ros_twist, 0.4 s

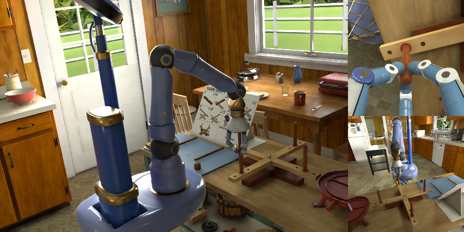R 351 -108 972, 0 -1 -100, 71 -70 1, 9, tips 0 -11 146, 10 6 146, -13 7 146. Base. Camera -651 -1132 1617, 53 79 -31, 80 -59 -11

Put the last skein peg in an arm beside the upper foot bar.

twist: {linear: {x: 0.000, y: 0.000, z: 0.000}, angular: {x: 0.00, y: 0.00, z: 0.00}}
gripper: {position: 0.016}
thumb: {thumb_x: 0.000, thumb_y: -0.056, thumb_z: 0.027}
index: {index_x: 0.067, index_y: 0.039, index_z: 0.044}
middle: {middle_x: -0.067, middle_y: 0.038, middle_z: 0.041}
cmd_vel: {linear: {x: 0.000, y: 0.000}, angular: {z: 0.000}}
